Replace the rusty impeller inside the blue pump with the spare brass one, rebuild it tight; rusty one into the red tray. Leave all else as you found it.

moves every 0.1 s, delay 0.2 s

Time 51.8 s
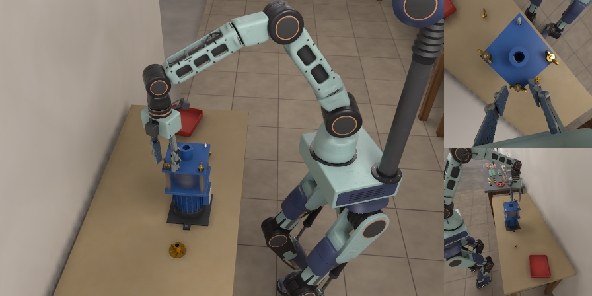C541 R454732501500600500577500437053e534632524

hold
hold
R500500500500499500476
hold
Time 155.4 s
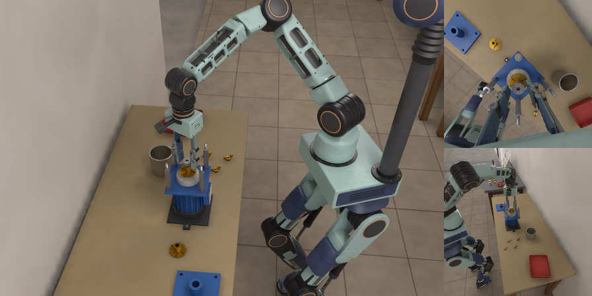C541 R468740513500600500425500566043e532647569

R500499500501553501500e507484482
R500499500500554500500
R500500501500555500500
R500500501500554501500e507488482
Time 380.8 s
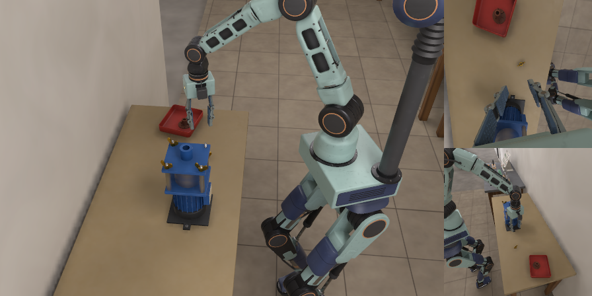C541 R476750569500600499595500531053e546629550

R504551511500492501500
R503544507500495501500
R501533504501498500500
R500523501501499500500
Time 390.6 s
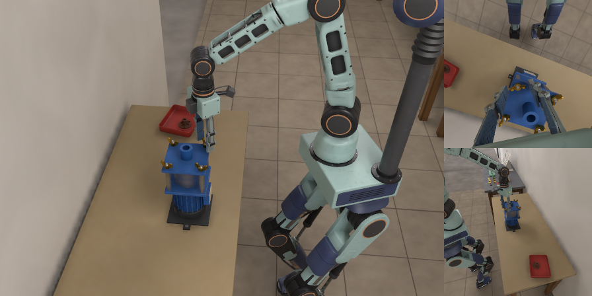C541 R482731524500600500558500418053e560620531

R500500500500446499500
R500500500500446500500e500500507
R501500500500446500500
R500501500499446500500
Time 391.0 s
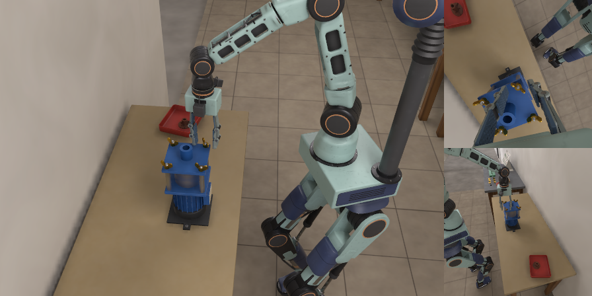C541 R482731525500600500600500495053e560620533

R500501500499446499500
R500500501500446499500
R500500500500447500500
R500500499500445500500e500501507
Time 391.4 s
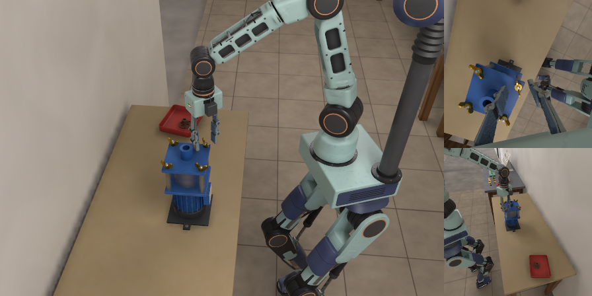C541 R482731525500600500578500562053e559620535

R500500500500445500500
R500500501500446500500
R501500500500447499500
R500501500500446499500e498502510
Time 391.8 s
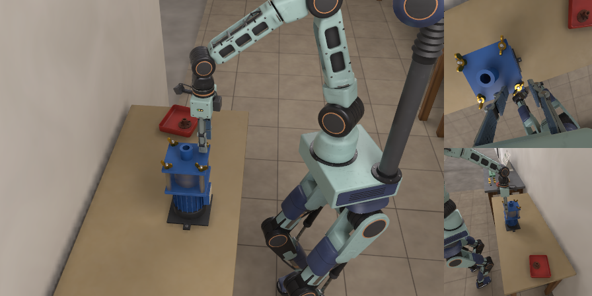C541 R482731525500600500508500600053e559621537

R500501500499445499500
R500500500499446500500
R500500500500446500500e499503512
R500500500500446500500
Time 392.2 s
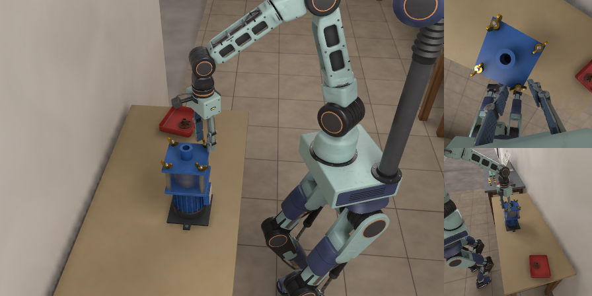C541 R482731525500600500425500566053e559622542

R499500500500446500500
R500500500500446499500
R501501500500445499500e496506520
R500501500499446500500
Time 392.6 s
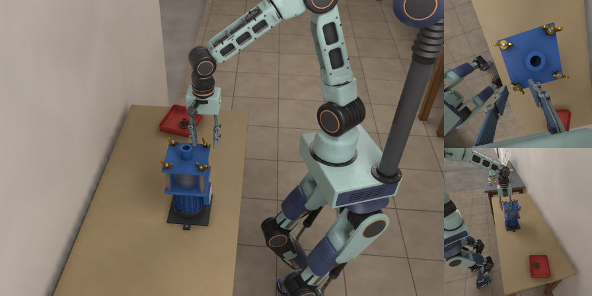C541 R482731525500600500400500502053e558623546

R500500500499446500500
R500500499500447499500
R500501500500447499500e493514527
R500501500499445500500
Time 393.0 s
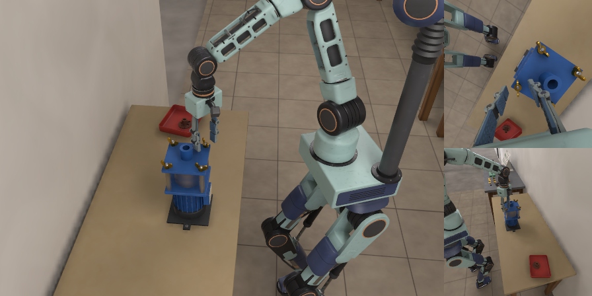C541 R482731525500600500439500421053e556627557

R500500500499447500500
R500500500500454500500
R500501500500464499500e491518523
R500501500500479499500
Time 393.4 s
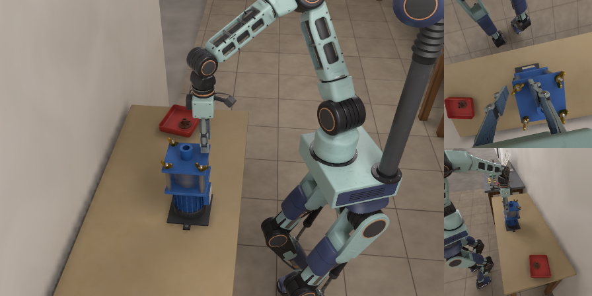C541 R482731525500600500506500400053e554632567

R499500500500494500500
hold
R501500500500501500476
hold
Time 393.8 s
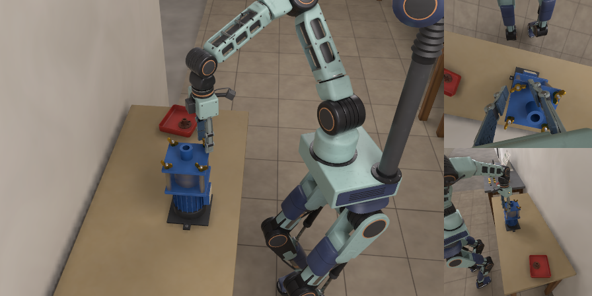C541 R482731525500600500539500408053e551637573

R500500500
hold
hold
hold
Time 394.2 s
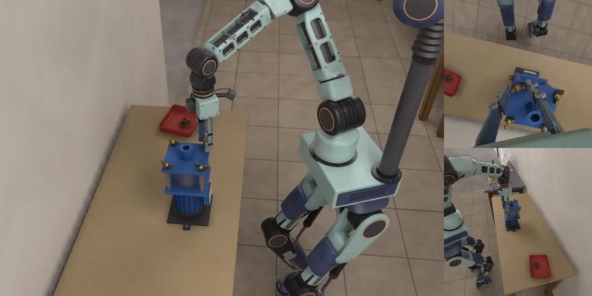C541 R482731525500600500539500408041e552637573

hold
hold
R500500499500517500500
R500500499500535500500
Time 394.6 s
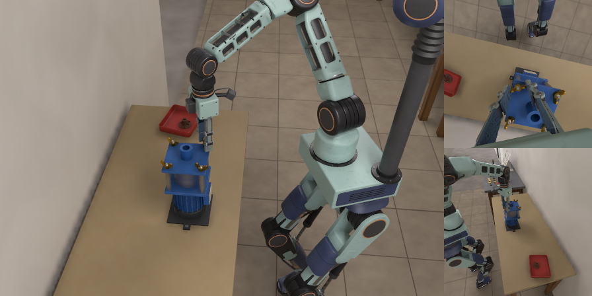C541 R482731525500600500539500408040e552637573

R500500499500546501500
R500500499501551501500
R500500499501554500500e506484474
R500500499500555500500
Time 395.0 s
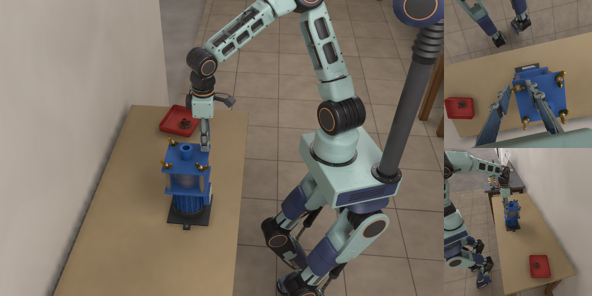C541 R482731525500600500476500403040e555630564

R500500500501555500500
R500500499501555500500
R500500500501554500500
R500499499501554500500
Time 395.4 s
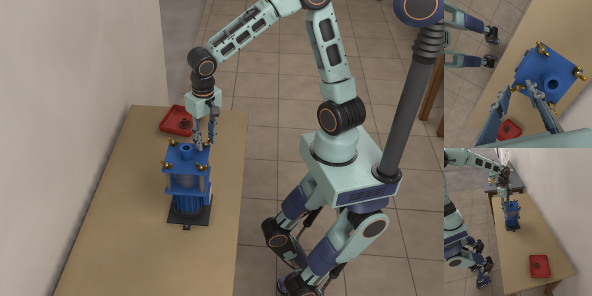C541 R482732525500600499418500443040e556626556

R500499500501555500500
R500499500501555500500e502496486
R500499500501554500500
R500499500501554500500
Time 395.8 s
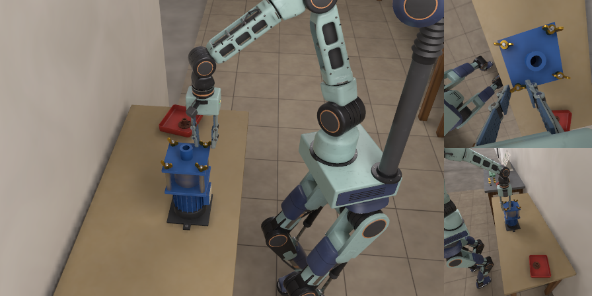C541 R482732525500600500405500531040e558622545

R500499500501553501500
R500499500501554501500
R500499500501554501500
R500499500501554501500
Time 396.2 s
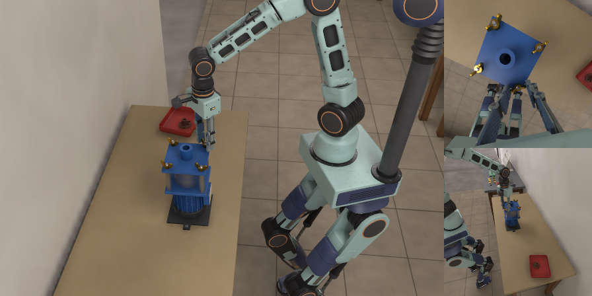C541 R482732525500600500449501586040e559622541

R500499500501554501500e502499495
R500499500501554500500
R500499500501555500500
R500499500501555500500
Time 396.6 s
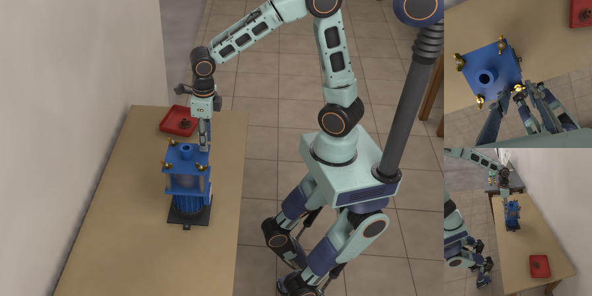C541 R482732525500600499537501593040e559621537

R500499500501554500500
R500499500501555499500
R500498500501554499500
R500498500501553499500
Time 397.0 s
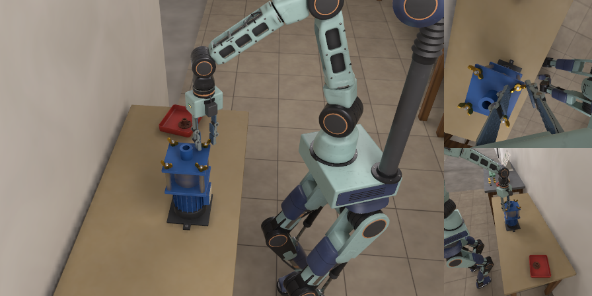C541 R482732525499600499594501535040e560620534

R500498500501554499500
R500498500500555500500
R500498500500554500500
R500498500500553500500
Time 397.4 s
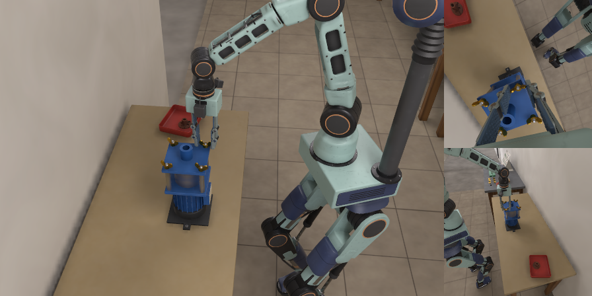C541 R482732525500600500590500455040e560620532

R500498500500546500500e500500501
R500498500500537500513
R500498500500521500500
R500499499500507500500
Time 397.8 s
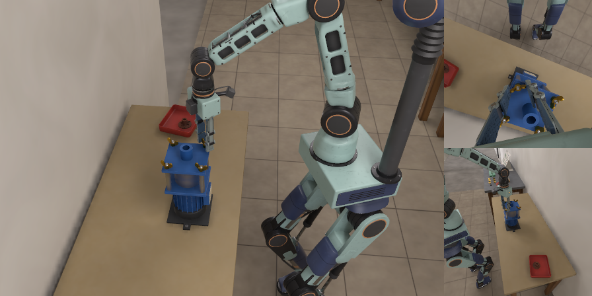C541 R482732525500600500547500411040e560620531

R500501500
R500501500500497500500
R500500500500484500500
R500500500500469500500
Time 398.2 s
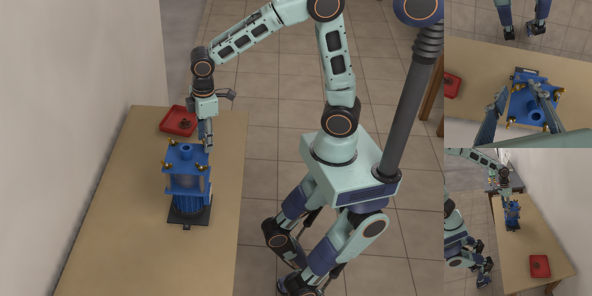C541 R482732525500600500536500407053e560620531

R500500501500457500500
R501501500500450500500
R501501500500448499500
R500500500500448499500
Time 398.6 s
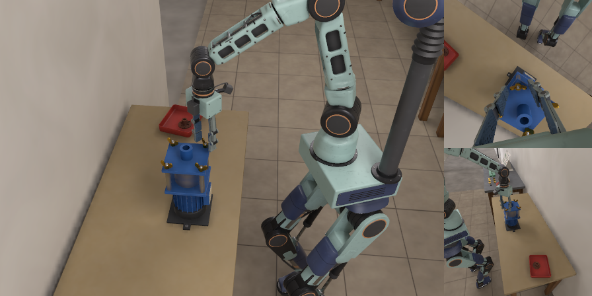C541 R482732525500600500576500436053e560620532

R499500500499448500500
R500500500499449500500
R501500500500449500500e500501507
R500500500500448500500
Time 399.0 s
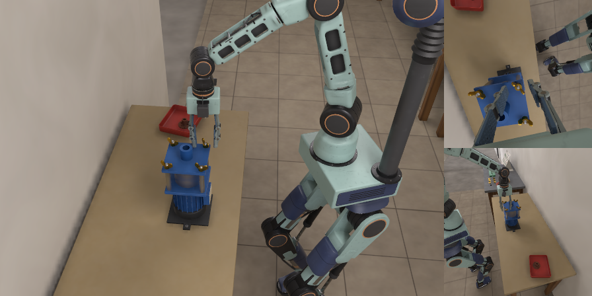C541 R482732525500600500600500508053e559620533

R500500500500448500500
R500500500500449500500
R500500500500449499500
R500500500500448499500
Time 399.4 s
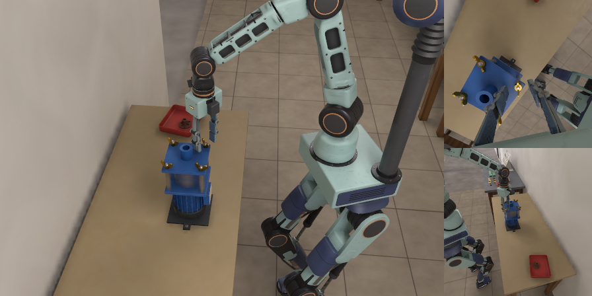C541 R482732525500600500565500576053e560621535

R500500500500448500500e499501509
R500500500500449500500
R500500501500449499500
R500501500500449499500
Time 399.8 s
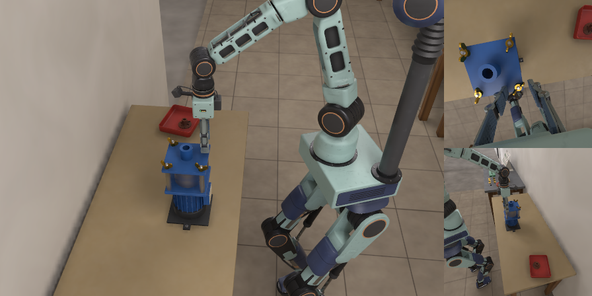C541 R482732525500600500491500600053e559621538

R500500499499448500500
R500500500499449500500e499503511
R500500500500448499500
R500501500500448500500
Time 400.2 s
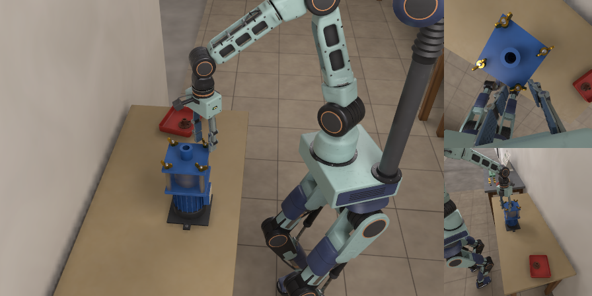C541 R482732525500600500418500558053e559622543

R500501499500449500500e499504514
R501500500500448500500
R500500501500449499500
R500500500500449499500
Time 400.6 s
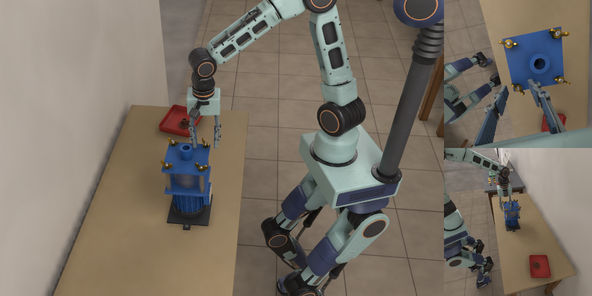C541 R482732524500600500400500492053e558623547

R500500500499448499500e495509524
R500500500499448500500
R500501500499448500500
R500501499500448499500
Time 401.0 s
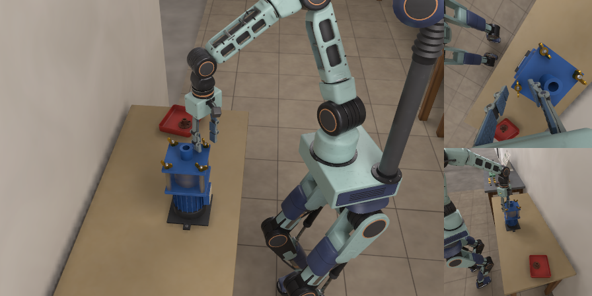C541 R482732525500600500435500424053e556626555

R500501500500449499500
R500500500499450500500e492519528
R500500500499456500500
R500501500500466500500e489524527
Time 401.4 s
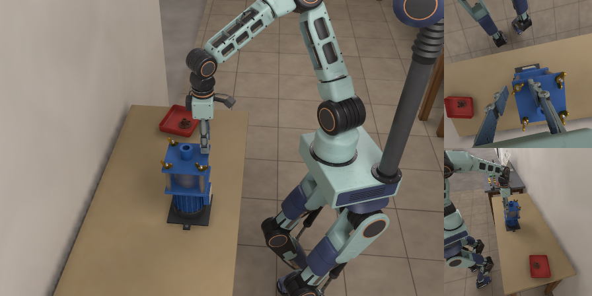C541 R482732525500600500507500400053e553632566

R500501499500482500500
R500500500500494500500
hold
R500500500500501500476
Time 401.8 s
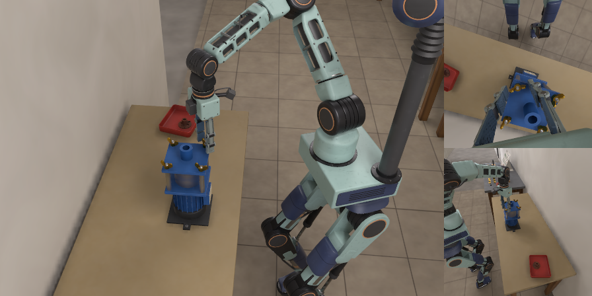C541 R482732525500600500547500412053e550641577

hold
hold
hold
hold
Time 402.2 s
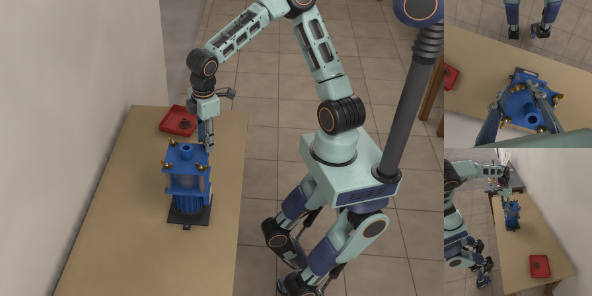C541 R482732525500600500547500412040e550641577

hold
hold
hold
R500500499500516500500
R500500499500533500500e504489487
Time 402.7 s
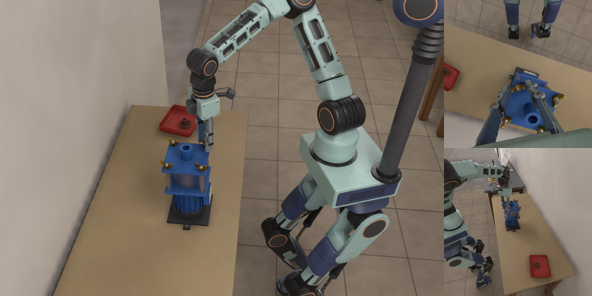C541 R482732525500600500547500412040e550641577

R500500499500543500500
R500500499500549500500
R500500499501552500500
R501500499501551500500
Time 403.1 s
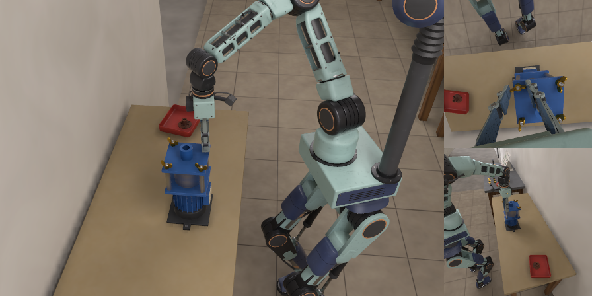C541 R482732525500600500498500400040e552636572

R501500499501552501500
R500500499501552500500
R500500499501551500500
R500499499501551500500
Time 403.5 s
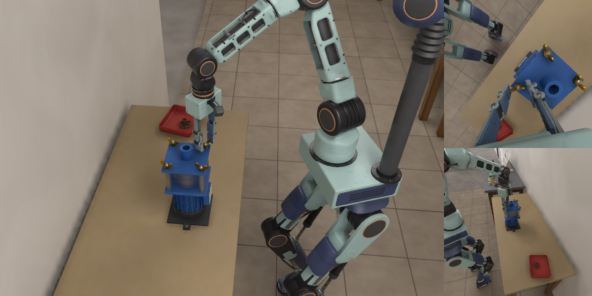C541 R482732525500600500427500431040e556629560

R500499499501551500500e503492481
R500499499501552500500
R500499499500551500500
R500499499500551501500
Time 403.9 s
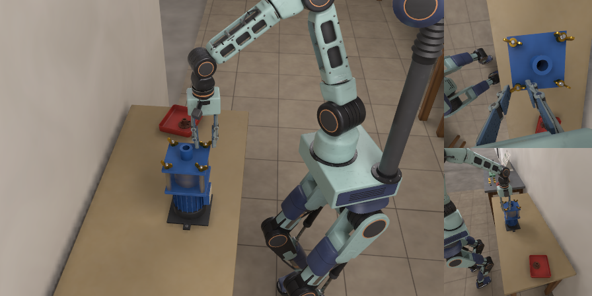C541 R482732525500600500401500512040e558624548

R500499499501552501500
R500499499501552500500
R500499499501551501500
R500499499501551501500e502498492
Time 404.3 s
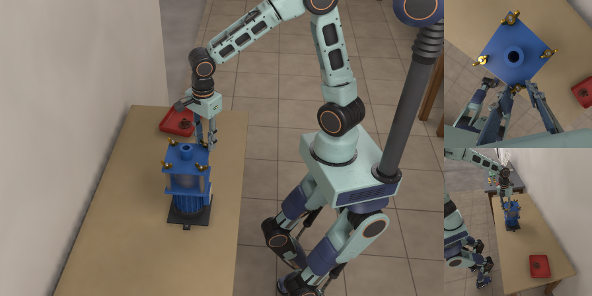C541 R482732525501600500431501572040e558622543

R500499499501552501500
R500499500501551501500
R500499500501551500500
R499499500501552500500
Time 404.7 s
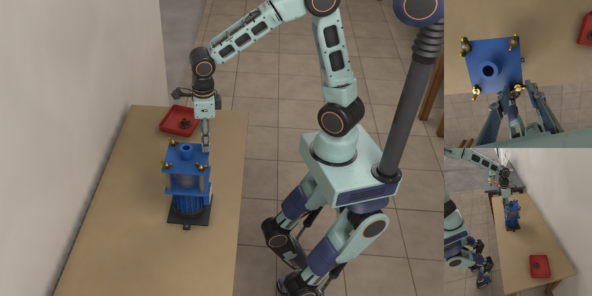C541 R482732525500600499501501600040e559621540

R499498500501552500500
R499498500502552500500
R500498500502551500500
R500498500501551499500
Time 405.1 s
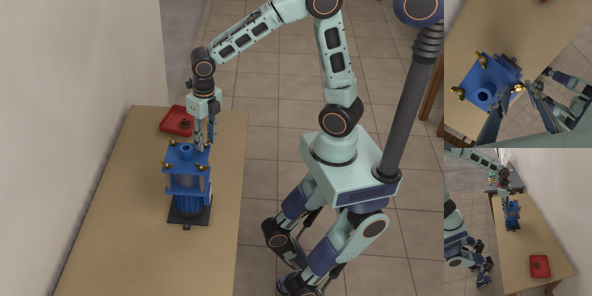C541 R482732525500600499572501570040e559621536

R500498500500552499500
R500498500500552499500e499500499
R500498500501552499500
R500498500501551499500
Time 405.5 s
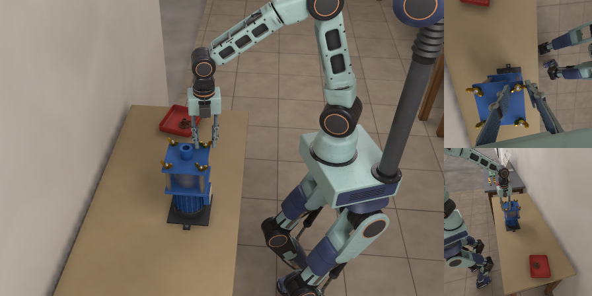C541 R482733525499600500599501489040e560620533

R500498500500552500500
R500498500500551500500
R500498500500544500500
R500498500500535500513
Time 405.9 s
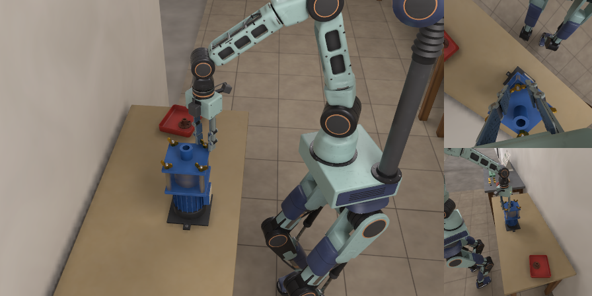C541 R482733525500600500571500429040e559620532

R500498500500520500500
hold
R500501500500501500500
R500501500500497500500
